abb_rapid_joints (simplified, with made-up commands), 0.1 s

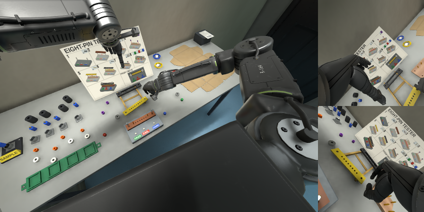R joints 83 49 -115 111 34 -39 65, 501 -138 889, 2 2 -100, 88 47 3, 6, tips 15 26 90, 15 53 92, 6 37 62, -8 33 55, -18 33 50. L joints 111 10 -106 89 74 -71 84, 567 -47 1120, 0 0 -100, -100 0 0, 81, tips 13 10 103, 18 -89 104, 3 -90 105, -11 -90 102, -24 -88 86. Torso joints 780. Base. Camera 117 -29 1434, 47 -21 -86, -40 -92 0
T_ROB_R: MoveAbsJ [82.9,49.0,-115.0,111.3,34.0,-38.7,65.3], v10, fine, tool0;
T_ROB_R: g_MoveTo 5.7;
T_ROB_R: Set_thumb [14.7,26.3,90.3];
T_ROB_R: Set_index [14.7,52.7,92.0];
T_ROB_R: Set_middle [5.7,36.6,61.9];
T_ROB_R: Set_ring [-8.2,33.4,55.2];
T_ROB_R: Set_little [-18.3,33.1,50.0];
T_ROB_L: MoveAbsJ [111.5,9.8,-106.3,88.6,74.3,-71.3,83.6], v10, fine, tool0;
T_ROB_L: g_MoveTo 80.6;
T_ROB_L: Set_thumb [12.7,10.3,103.3];
T_ROB_L: Set_index [17.7,-89.1,104.2];
T_ROB_L: Set_middle [3.3,-89.6,105.2];
T_ROB_L: Set_ring [-10.5,-90.1,102.1];
T_ROB_L: Set_little [-23.7,-87.9,85.7];
Set_torso [779.6];
Set_base [0.0,0.0,0.0];

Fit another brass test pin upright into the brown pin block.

T_ROB_R: MoveAbsJ [87.1,48.6,-120.1,100.3,44.0,-30.3,58.1], v500, fine, tool0;
T_ROB_R: g_MoveTo 5.6;
T_ROB_R: Set_thumb [14.1,25.8,90.3];
T_ROB_R: Set_index [14.7,53.1,92.2];
T_ROB_R: Set_middle [5.6,36.8,61.6];
T_ROB_R: Set_ring [-8.2,33.5,54.7];
T_ROB_R: Set_little [-18.2,33.1,50.1];
